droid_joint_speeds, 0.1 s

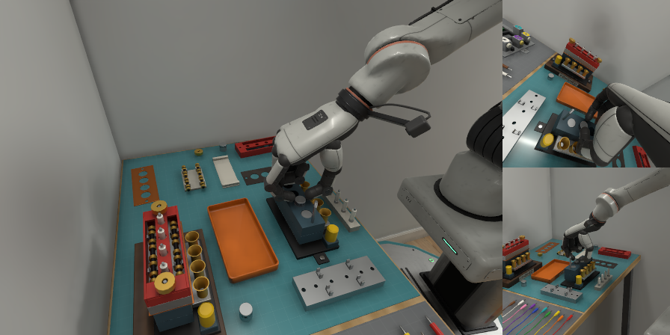R joints -5 -9 129 -16 28 6, 551 55 79, 0 0 -100, 100 -1 0, 7, tips 24 47 154, 25 87 157, 9 63 100, -14 57 89, -31 57 78. Torso joints 415. Base. Camera 713 451 462, -13 -80 -59, -99 15 1

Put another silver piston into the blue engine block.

[0.00, 0.00, 0.00, 0.00, 0.00, 0.00, 0.96, 0.000, 0.000, 0.000, 0.000, 0.000, 0.000, -0.005, 0.009, 0.011, 0.001, -0.012, 0.019, 0.000, 0.000, 0.000, 0.000, 0.000, 0.000, 0.00]
